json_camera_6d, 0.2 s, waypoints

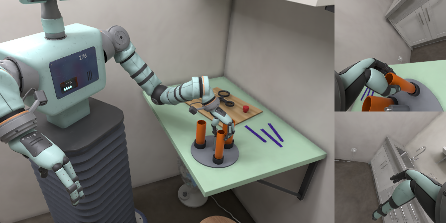R -197 134 469, 1 84 54, 84 29 -47, 81, tips 13 -10 103, 18 89 104, 3 90 105. L 202 90 950, 1 85 53, -92 -20 35, 24, tips 13 -19 105, 21 -55 106, 5 -55 106. Base. Camera 721, -1 -84 -54
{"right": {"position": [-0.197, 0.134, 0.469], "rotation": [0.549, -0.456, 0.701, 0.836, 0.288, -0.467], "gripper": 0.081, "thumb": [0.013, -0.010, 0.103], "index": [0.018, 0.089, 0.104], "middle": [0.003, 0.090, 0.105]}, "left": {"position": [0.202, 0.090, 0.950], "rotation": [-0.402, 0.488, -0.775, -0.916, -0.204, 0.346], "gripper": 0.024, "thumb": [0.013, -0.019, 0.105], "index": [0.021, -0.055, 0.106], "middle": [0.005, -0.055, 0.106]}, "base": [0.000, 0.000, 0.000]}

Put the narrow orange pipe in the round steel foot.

{"right": {"position": [-0.197, 0.135, 0.469], "rotation": [0.549, -0.455, 0.701, 0.836, 0.287, -0.468], "gripper": 0.081, "thumb": [0.013, -0.010, 0.103], "index": [0.018, 0.089, 0.104], "middle": [0.003, 0.090, 0.105]}, "left": {"position": [0.202, 0.095, 0.953], "rotation": [-0.403, 0.496, -0.770, -0.915, -0.209, 0.344], "gripper": 0.010, "thumb": [0.015, -0.039, 0.099], "index": [0.019, -0.045, 0.102], "middle": [0.005, -0.047, 0.102]}, "base": [0.000, 0.000, -0.001]}
